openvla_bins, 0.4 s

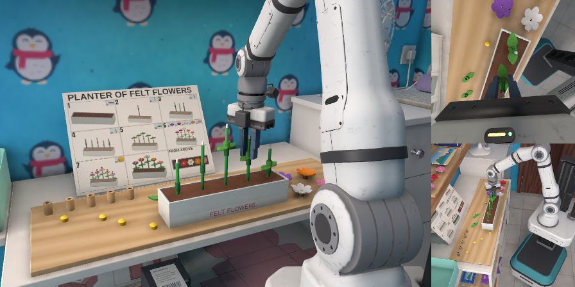R 84 24 908, -2 95 31, 78 21 -59, 20. Base. Camera 454, 1 -95 -31

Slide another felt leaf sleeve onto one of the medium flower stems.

128 128 128 128 128 128 64 128 128 128
